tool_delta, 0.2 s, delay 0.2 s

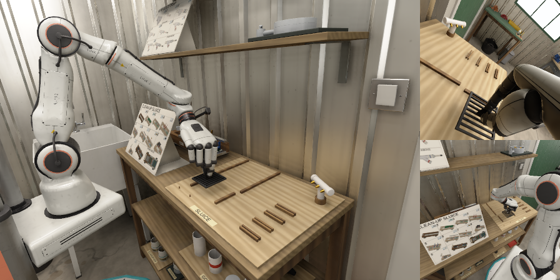R -38 389 776, 1 100 -9, 52 -8 -85, 0, tips 21 57 176, 23 76 178, 9 64 89, -14 61 79, -31 59 72. Base. Camera 483, -2 33 94, 100 7 0

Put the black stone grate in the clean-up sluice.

R553463429495513487500t502518494i503481492m500500500r500500499l501500500 B500500500
